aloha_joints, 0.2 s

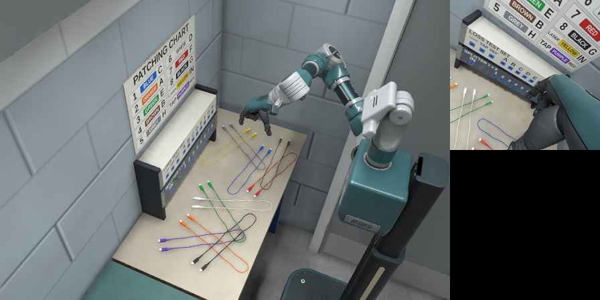R joints 113 41 -78 122 -98 100 -96, 452 -56 397, 0 3 -100, 100 -9 0, 63, tips 15 -8 124, 15 95 126, 6 43 74, -10 40 66, -21 39 60. Torso joints 700. Base. Camera 166 935 1345, 25 -65 -72, -92 -40 4
[1.975, 0.712, -1.356, 2.125, -1.706, 1.746, -1.674, 0.65, 0.015, -0.008, 0.124, 0.015, 0.095, 0.126, 0.006, 0.043, 0.074, -0.010, 0.040, 0.066, -0.021, 0.039, 0.060, 0.700, 0.000, 0.000, 0.000]

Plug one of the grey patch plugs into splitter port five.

[1.927, 0.794, -1.408, 2.168, -1.798, 1.747, -1.539, 0.49, 0.015, 0.003, 0.125, 0.015, 0.085, 0.118, 0.006, 0.044, 0.074, -0.010, 0.040, 0.066, -0.021, 0.039, 0.060, 0.700, 0.000, 0.000, 0.000]
